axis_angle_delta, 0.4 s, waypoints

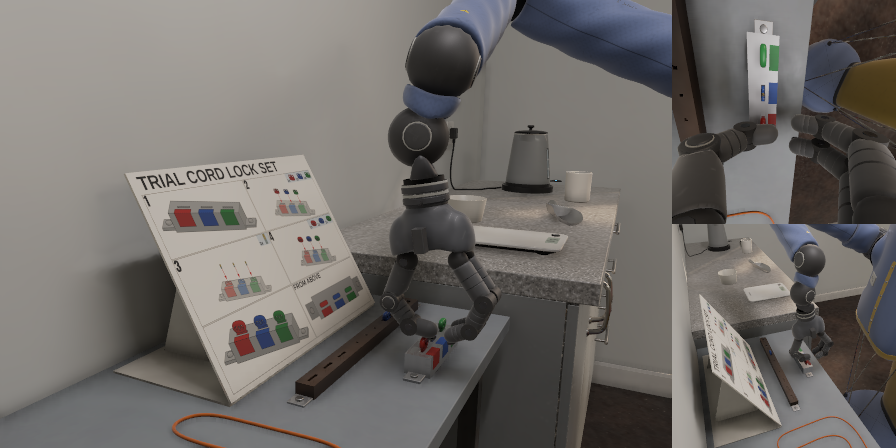R 430 189 51, -16 -5 -99, -95 -27 17, 13, tips 0 -19 159, 15 17 160, -15 17 160. Camera 47 806 334, 67 -72 -18, -73 -69 1

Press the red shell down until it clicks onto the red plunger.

position: 0.0 -0.1 -0.9; rotation: 0.36 0.90 -0.24 0.2; gripper: 1.3; thumb: 0.0 0.0 0.0; index: 0.0 0.0 0.0; middle: 0.0 0.0 0.0
